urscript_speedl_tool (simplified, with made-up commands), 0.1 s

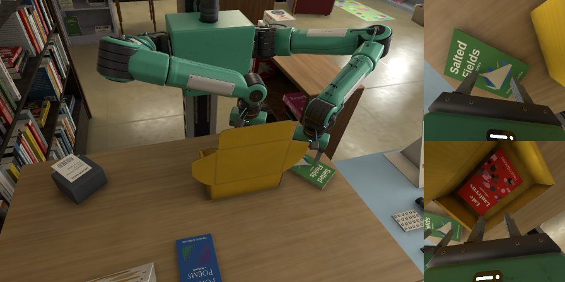R 128 622 684, 0 100 0, -96 0 27, 42. L 353 705 689, 0 100 0, -90 0 44, 74. Base. Camera 750, 2 67 74, 100 -3 0

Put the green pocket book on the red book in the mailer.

right: speedl(in_tool([-0.155, -0.140, 0.021, -0.03, 0.00, 0.56]), a=5)
right: rq_move(157)
left: speedl(in_tool([0.037, -0.163, -0.053, 0.01, 0.00, 0.29]), a=5)
left: rq_move(110)
set_base([0.000, 0.000, 0.00])
